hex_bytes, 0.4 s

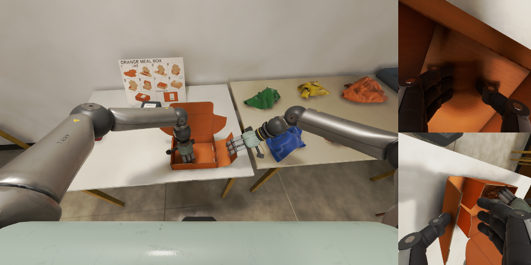R 171 657 368, -63 77 -3, -72 -61 -34, 41, tips 0 -31 145, 23 28 146, 0 28 146, -23 28 146. L -74 756 381, 0 100 0, -42 1 91, 34, tips 0 26 144, 23 -26 146, 0 -26 146, -23 -26 146. Base. Head 0 54. Camera 776, 0 81 58, 100 0 0

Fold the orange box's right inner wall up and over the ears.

8CDA4087E92186B17AB158008197FE800800800800800800800800800800800800800800800D83800800800800800800800800800800800800800800800800800
